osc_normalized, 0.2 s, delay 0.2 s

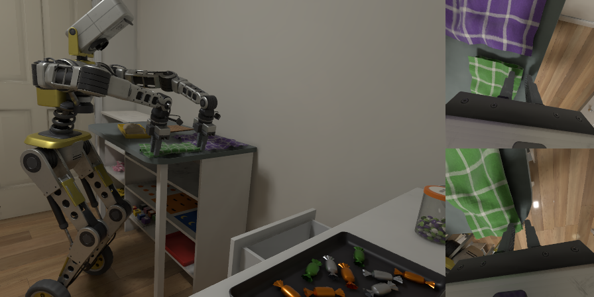R 400 -73 830, -17 15 -97, 74 -63 -23, 22. L 551 105 830, -15 17 -97, 75 -63 -23, 22. Base. Camera 848 -1217 1142, -14 96 -23, 98 16 7

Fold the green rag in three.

[0.009, 0.046, 0.069, -0.038, -0.029, -0.116, 0.33, -0.022, 0.100, 0.087, -0.023, -0.048, -0.088, 0.49, 0.000, 0.000, 0.000]
